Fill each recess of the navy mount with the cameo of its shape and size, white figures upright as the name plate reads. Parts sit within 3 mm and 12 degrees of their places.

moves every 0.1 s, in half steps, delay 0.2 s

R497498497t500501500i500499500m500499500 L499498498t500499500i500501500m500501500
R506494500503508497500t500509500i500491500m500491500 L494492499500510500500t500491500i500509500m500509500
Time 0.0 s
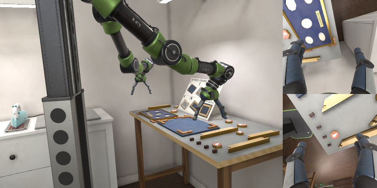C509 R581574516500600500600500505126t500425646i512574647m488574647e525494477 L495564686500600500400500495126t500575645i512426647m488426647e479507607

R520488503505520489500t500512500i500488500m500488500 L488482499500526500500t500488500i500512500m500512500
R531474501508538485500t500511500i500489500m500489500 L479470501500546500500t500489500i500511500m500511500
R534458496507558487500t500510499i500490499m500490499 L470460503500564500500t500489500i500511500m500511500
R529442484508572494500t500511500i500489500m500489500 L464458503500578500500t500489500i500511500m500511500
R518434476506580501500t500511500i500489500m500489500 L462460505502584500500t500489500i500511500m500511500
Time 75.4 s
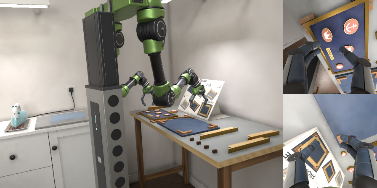C509 R594586626499600500400499498053t500464645i512535646m488535646e528555558 L510587686499600500600501495047t500533645i512469646m488469647e445556619

L541470419
L529484441
L520490460
L512496478
hold
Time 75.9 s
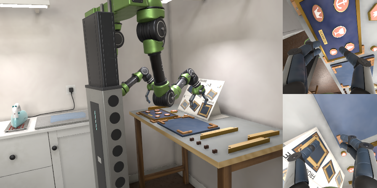C509 R594586625499600500400499498053t500464645i512535646m488535646e528555558 L518580670499600500600501495047t500533645i512469646m488469647e440556619

L501498494
hold
hold
hold
hold
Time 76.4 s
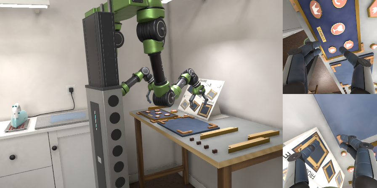C509 R594586625499600500400499498053t500464645i512535646m488535646e528555558 L519580668499600500600501495047t500533645i512469646m488469647e439555620

hold
hold
hold
hold
hold
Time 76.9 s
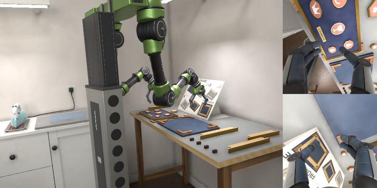C509 R594586625499600500400499498053t500464645i512535646m488535646e528555558 L519580668499600500600501495047t500533645i512469646m488469647e439555620

done
